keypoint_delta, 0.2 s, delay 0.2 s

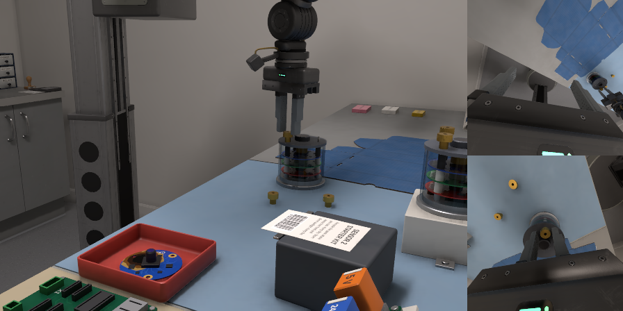R 113 186 920, 0 100 0, -67 0 74, 28. L 355 -119 1329, 0 100 0, -18 0 -98, 110. Base. Camera 1130, 0 26 97, 100 -1 0

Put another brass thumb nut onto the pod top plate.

R490488471510500513490500487 L500501500 B500500500
